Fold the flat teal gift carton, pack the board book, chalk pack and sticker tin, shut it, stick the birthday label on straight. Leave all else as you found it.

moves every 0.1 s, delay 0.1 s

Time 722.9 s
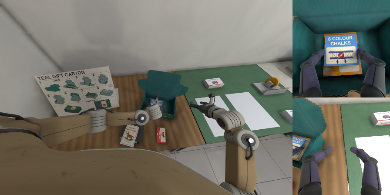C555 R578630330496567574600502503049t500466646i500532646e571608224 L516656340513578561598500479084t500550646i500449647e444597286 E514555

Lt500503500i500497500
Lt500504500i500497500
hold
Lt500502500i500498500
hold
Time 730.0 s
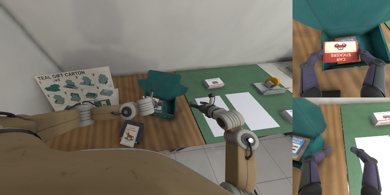C555 R578631330496567574600502503049t500466646i500532646e571608223 L508634335515578561597500476088t500551646i500446647e430595291 E514555

hold
L499498499
L502501501
L513514507
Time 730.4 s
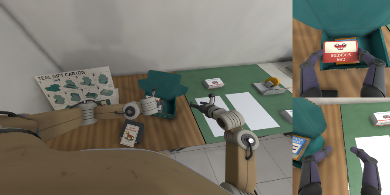C555 R578630330496567574600502503049t500466646i500532646e571608223 L509634336514578561598500478088t500551646i500446647e434594293 E514555

L522527512500500500500
L516534509e522506488
L505535502
L499526498
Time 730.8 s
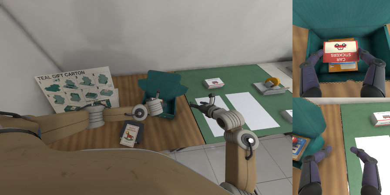C555 R578631330496567574600502503049t500466646i500532646e571608223 L515646340513578561598501478088t500551646i500446647e441595290 E514555

L498516498t500477498i500536496
L499507499t500492500i500512500
Lt500501500i500499500
Lt500503500i500497500
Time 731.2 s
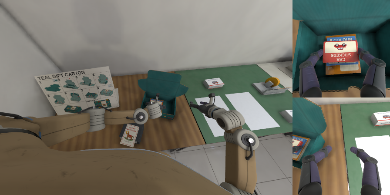C555 R578630330496567574600502503049t500466646i500532646e571608224 L515653340513578561598500478090t500552646i500445646e443596288 E514555

Lt500504500i500497500
hold
Lt500504500
Lt500502500i500501500
hold
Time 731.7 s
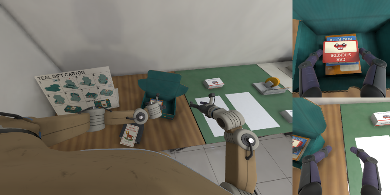C555 R578630330496567574600502503049t500466646i500532646e571608223 L515653340513578561598500478098t500556646i500442646e443596287 E514555

hold
L500473500t500503500i500497500
L499450500501501500500t500502500i500498500
L494448500503507500500i500499500
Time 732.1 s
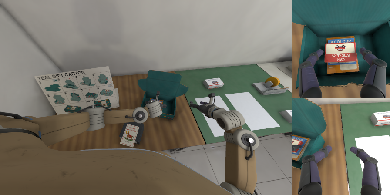C555 R578630330496567574600502503049t500466646i500532646e571608223 L515646340514578561597500478101t500559646i500442646e442596288 E514555

L489457501506515500500t500495500i500505500
L482469502510523500500t500491500i500512501
L478477502513529500500t500495500i500505500e445502493
L476480502515532500500i500505500
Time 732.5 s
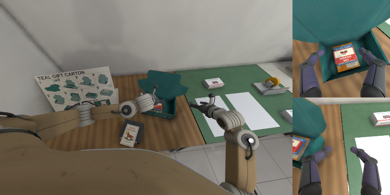C555 R578631330496567574600502504049t500466646i500532646e571608223 L510630340530571563588504454089t500553646i500448647e430595291 E514555

L477481502515533500500t500495500i500504500
L477481502515534500500t500492500i500505500e446487493
L477482501515534500500t500491500i500510500e448474505
L476482502514535500500t500492500i500510500
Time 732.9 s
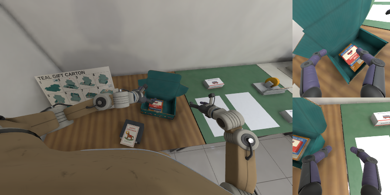C555 R578631330496567574600502504049t500466646i500532646e571608224 L502621341559558557558519421078t500547646i500453647e407593287 E514555

L478481503514534500500t500494500i500509500
L481477507516532501500t500495500
L486474511519528502500t500490500i500505500
L493468519523523504500t500496500i500505500
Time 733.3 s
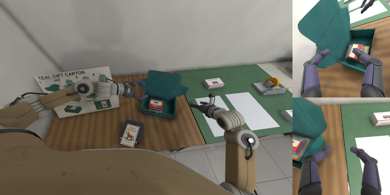C555 R578630330496567574600502503049t500466646i500532646e572608223 L495613343580549536516540410061t500539646i500462647e391580290 E514555

L501463526527518505500t500495500i500505500
L507458532531515505500t500495500i500505500
L509459532531512505500t500498500i500502500
L506473520519506503500t500492498i500512497
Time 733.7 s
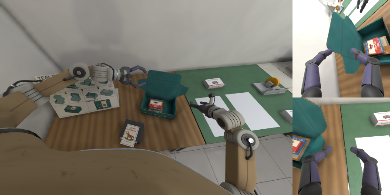C555 R578630330496567574600502503049t500466646i500532646e572608223 L495597355585541533491574433048t500532646i500468647e391572297 E514555

L502489506507502501500t500498500i500503500
Lt500492499i500511498
Lt500502501i500497501
hold
